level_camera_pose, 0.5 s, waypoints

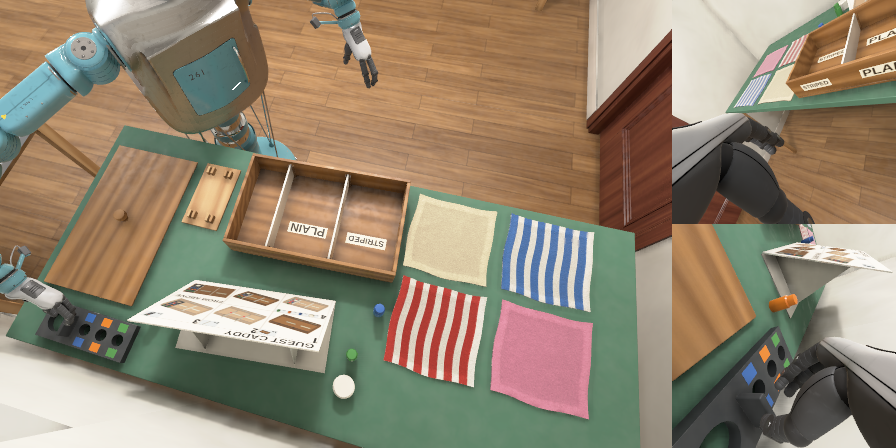R -778 979 142, -12 89 -44, 96 0 -27, 33, tips 15 24 124, 21 70 125, 4 72 125. L 30 884 856, 0 100 0, -61 0 79, 96, tips 15 12 123, 21 -106 124, 4 -106 125. Base. Camera 1063, -4 93 37, 100 4 0
R305745285488589456596500473033t500500500i500500500m500500500 L507721464500600500439500579096t500500500i500500500m500500500 B500500500

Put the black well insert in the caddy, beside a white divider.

R305752282487589457596500472025t500507499i500495499m500497499
